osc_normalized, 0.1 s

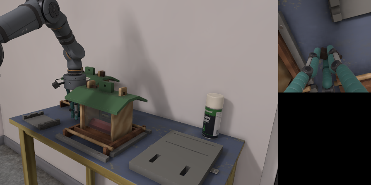R 534 253 9, 0 0 -100, -76 65 0, 19. Base. Camera 295 -697 385, 51 82 -26, 86 -51 5

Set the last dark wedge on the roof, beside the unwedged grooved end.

[0.013, 0.000, 0.098, 0.003, -0.003, 0.013, 0.85, 0.000, 0.000, 0.000]
